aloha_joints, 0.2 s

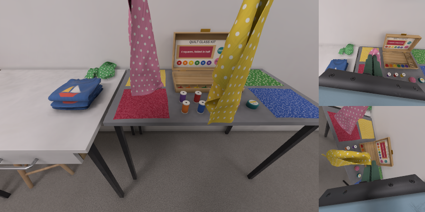R joints 163 38 -66 88 88 -99 -42, 541 -203 1269, 73 17 -66, 67 1 74, 2. L joints 157 13 -71 69 59 -89 42, 662 73 1263, 88 0 -47, -9 -98 -16, 2. Torso joints 267. Base. Head 0 40. Camera 241 0 1177, 77 0 -64, 0 -100 0
[2.748, 0.225, -1.247, 1.213, 1.032, -1.560, 0.725, 0.02, 2.849, 0.659, -1.158, 1.527, 1.530, -1.735, -0.737, 0.02, 0.267, 0.000, 0.000, 0.000, 0.000, 0.697]

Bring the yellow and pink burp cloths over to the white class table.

[2.748, 0.224, -1.247, 1.213, 1.032, -1.560, 0.724, 0.00, 2.849, 0.660, -1.158, 1.529, 1.529, -1.734, -0.736, 0.00, 0.267, 0.000, 0.035, 0.000, 0.000, 0.694]
